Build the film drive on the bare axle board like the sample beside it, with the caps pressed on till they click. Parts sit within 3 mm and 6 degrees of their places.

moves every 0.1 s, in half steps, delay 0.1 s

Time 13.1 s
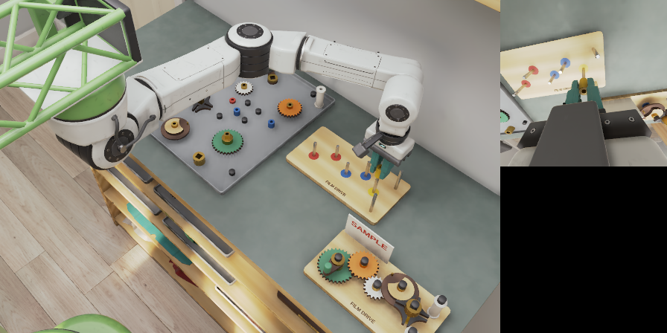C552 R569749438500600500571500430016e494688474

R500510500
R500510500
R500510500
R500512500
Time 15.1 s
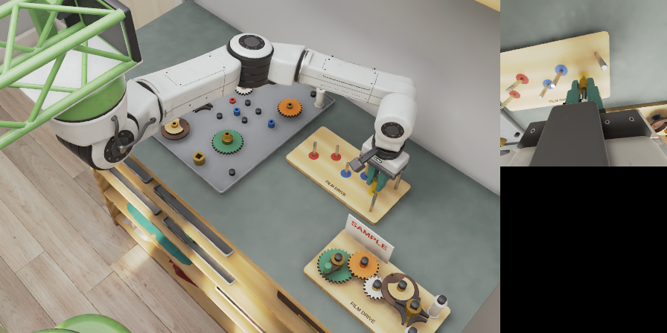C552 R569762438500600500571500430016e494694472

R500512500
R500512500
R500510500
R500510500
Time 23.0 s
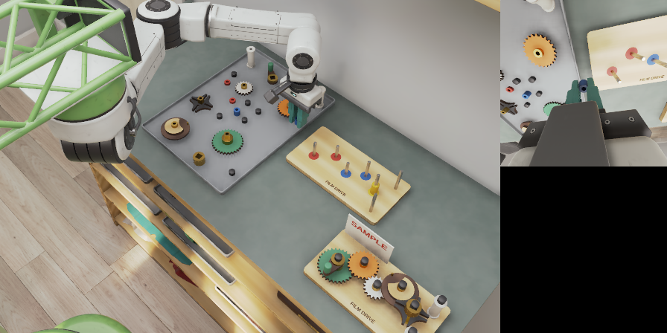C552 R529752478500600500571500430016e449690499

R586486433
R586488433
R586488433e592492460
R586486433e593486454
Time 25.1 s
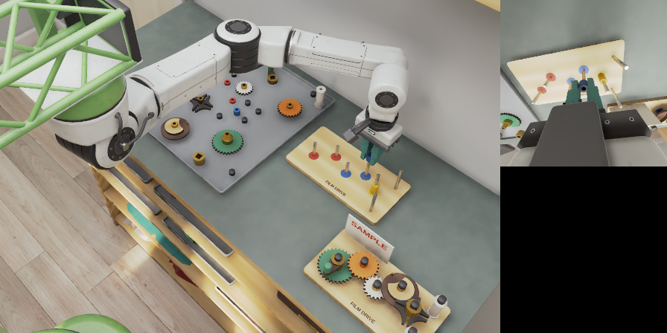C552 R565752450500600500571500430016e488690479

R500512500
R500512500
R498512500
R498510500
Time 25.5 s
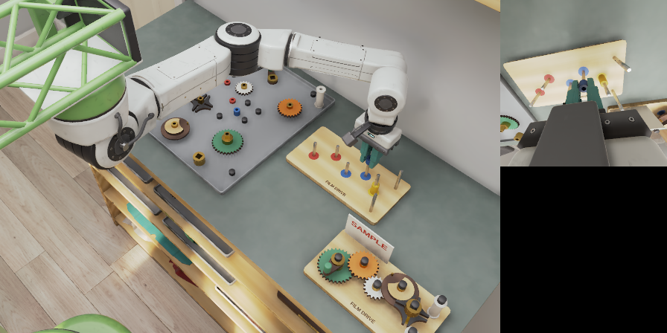C552 R565755450500600500571500430016e488691479

R500510500
R500512500
R500512500
R500510500
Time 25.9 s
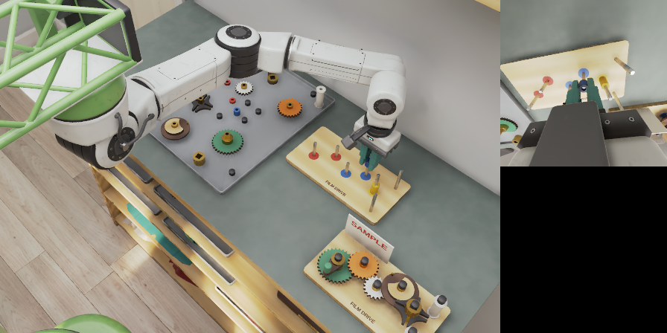C552 R565757450500600500571500430016e488693479

R500510500
R500512500
R500512500
R500512500
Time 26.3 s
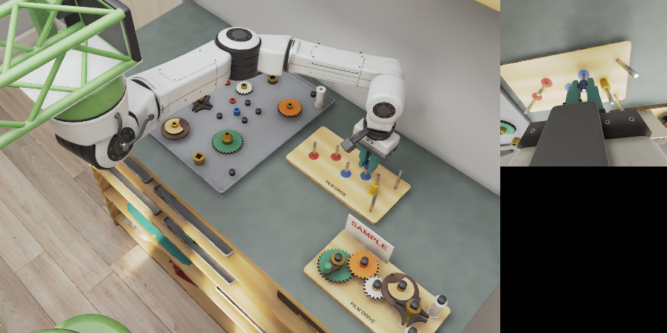C552 R565760450500600500571500430016e488694478

R500510500
R500510500
R498510500
R498512500
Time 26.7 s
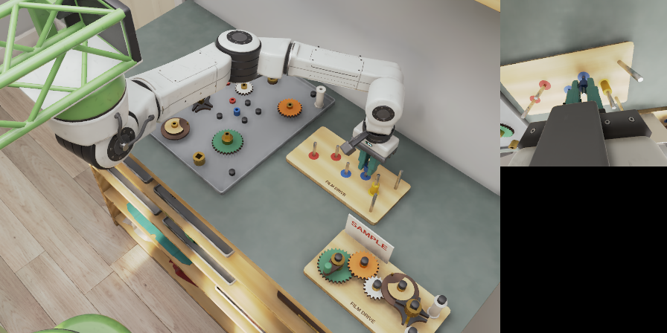C552 R565762450500600500571500430016e488695478

R500512500
R500512500e502500498
R500512500
R500510500
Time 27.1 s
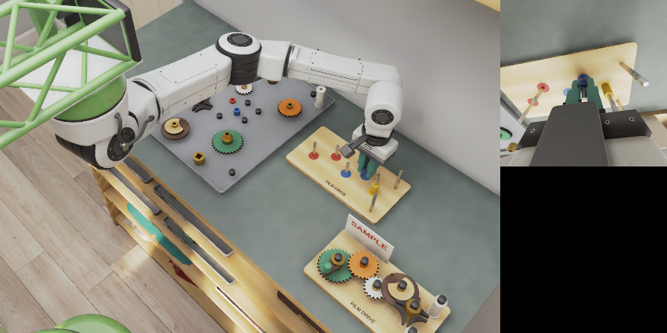C552 R565765450500600500571500430016e488696478

R500512500
R498512500
R498510500
R500510500
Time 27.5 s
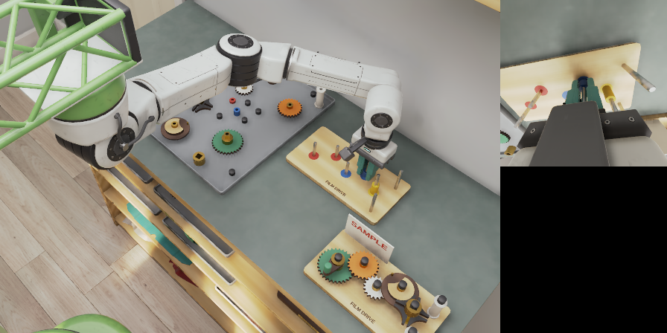C552 R565767450500600500571500430016e488697477

R500508500
R500500500
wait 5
R500500500500500500513
hold
hold
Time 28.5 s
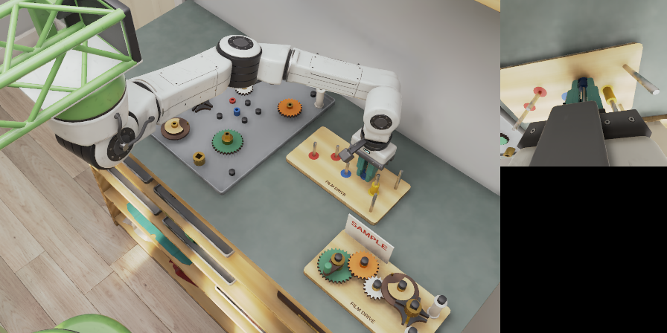C552 R565768450500600500571500430016e488698477

hold
hold
hold
hold
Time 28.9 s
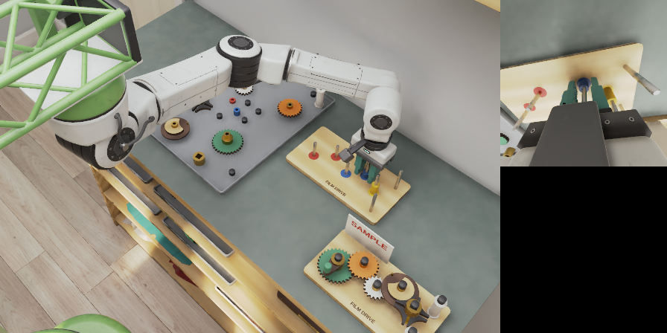C552 R565768450500600500571500430029e488698477

R500490500
R500474500
R500448500
R498420500
R491410505500498500500
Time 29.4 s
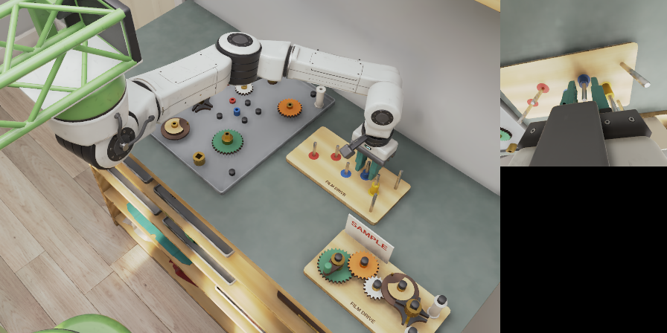C552 R565758450500600500571500430029e488693479

R480416513500494500500e483456524
R455442530500490500500e463464537
R431466547500484500500
R415490559500478500500
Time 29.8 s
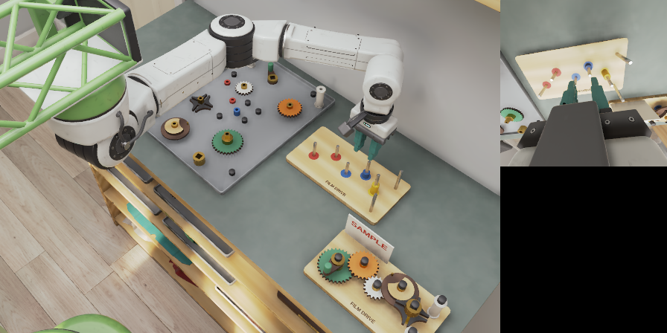C552 R559746455500600500575500434029e480686486

R411506562500476502500
R408516564500478502500e405510545
R406518564500478502500e401506541
R407518562500478500500e398510534
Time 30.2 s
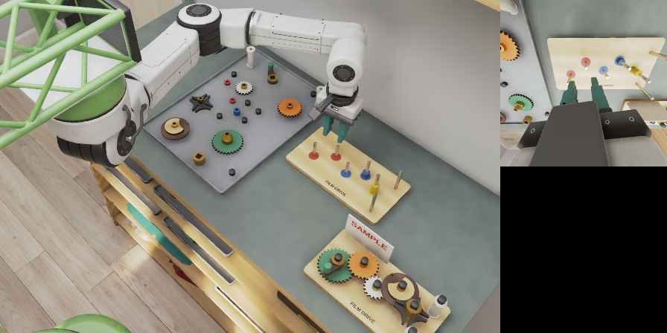C552 R540747468500600500585500447029e460689496

R409520562500478500500e399516526
R411520562500478500500e398514520
R409520562500476502500e399512514
R409520562500476502500e398512508
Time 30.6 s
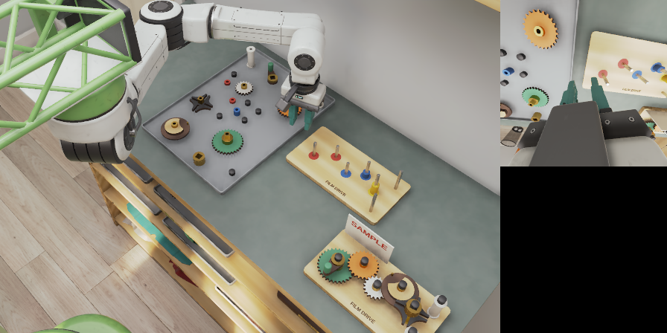C552 R521751481501600500592500461029e438692501

R408518564500478500500e399510502
R408518564500478500500e400508496
R409520562500478502500e406510491
R411520560500478502500e409506487
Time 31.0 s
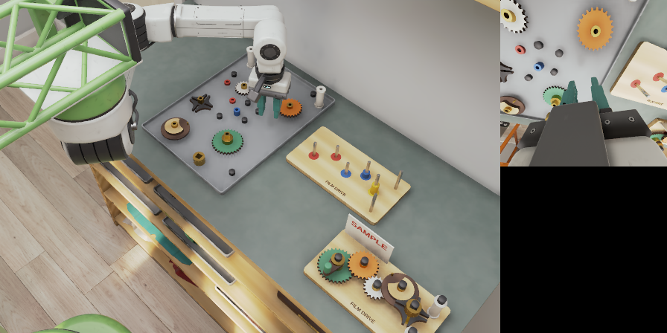C552 R499756495500600500598500479029e417694500

R415520557500478500500
R433518547500484500500
R458520528500490500500
R480516513
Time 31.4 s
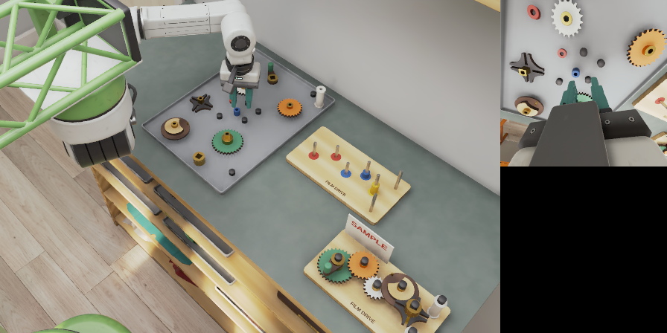C552 R486760505500600500600500490029e403696497

hold
R500500502
hold
R500498500500498500500
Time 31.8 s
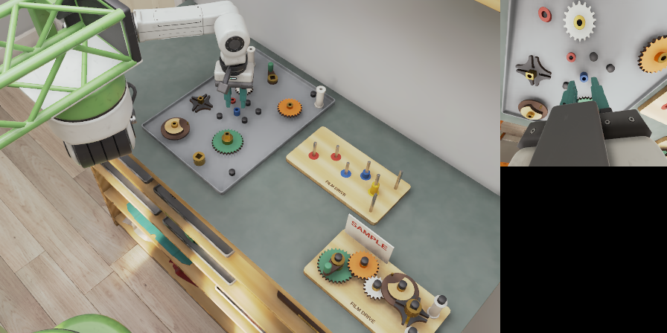C552 R484761506500600500600500491029e402696496

hold
hold
R500508500
R502518500
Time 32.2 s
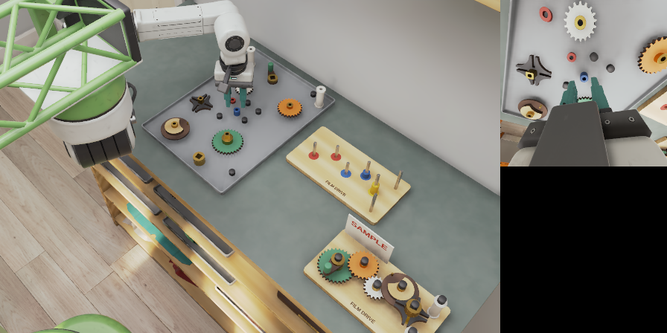C552 R484762506500600500600500492029e402697496

R502532500
R502540500
R500536500e504510499
R500524500e504508499
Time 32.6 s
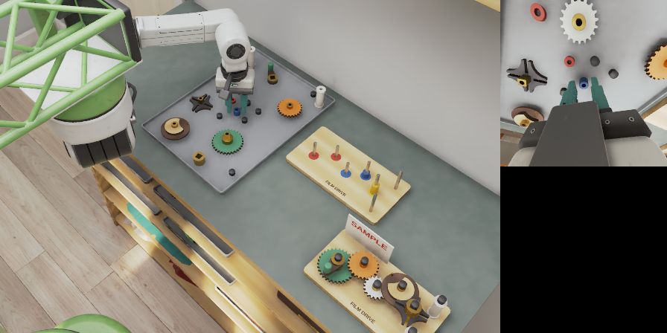C552 R485769506500600500600500492029e403700496

R500510500e502506498
Re500500500
R498500500
hold
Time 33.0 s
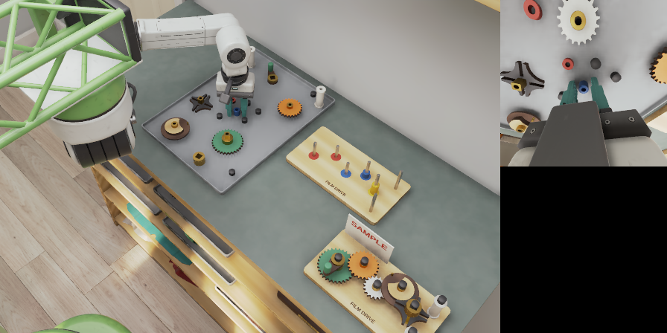C552 R485770506500600500600500492029e403701496

hold
hold
R500500500500500500471
hold
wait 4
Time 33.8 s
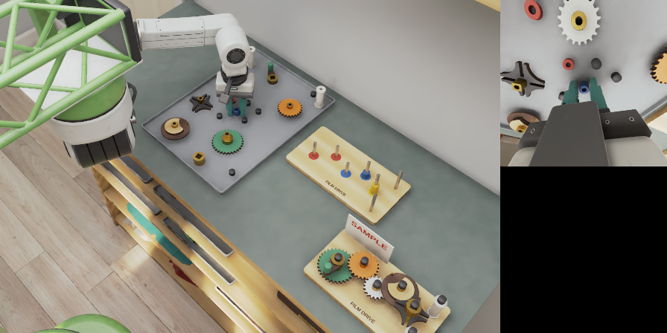C552 R485771506500600500600500492017e403701496

hold
hold
R500490500
R502476498
R512460489500504500500
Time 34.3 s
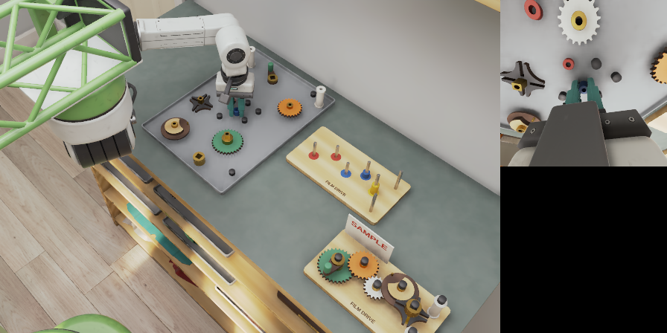C552 R485769506500600500600500492017e403700496

R530444476500510500500
R552442461500516500500
R570452445500520502500
R582468437500524502500e584482518
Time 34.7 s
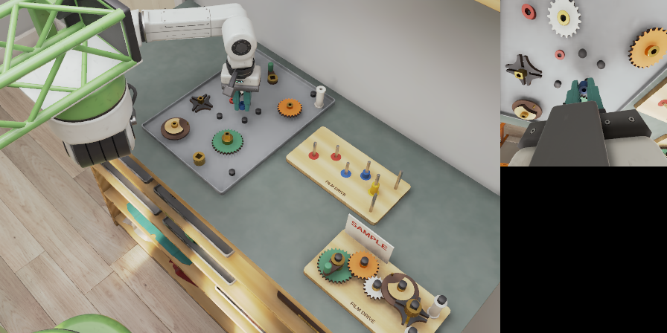C552 R492759500500600500599500484017e412695499

R586478431500526500500e593486513
R588484432500526498500e594490507
R588486432500524500500e597496501
R588486432500524500500e600496496
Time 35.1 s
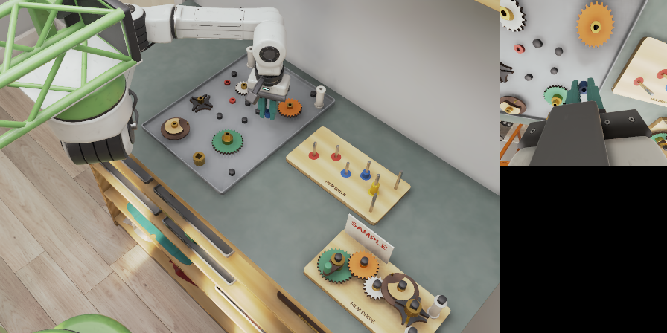C552 R513754484500600500593500464017e432693501

R586488431500526500500e600494490
R586486431500526498500e601490484
R588486432500526498500e600492478
R588486432500526500500e601490472
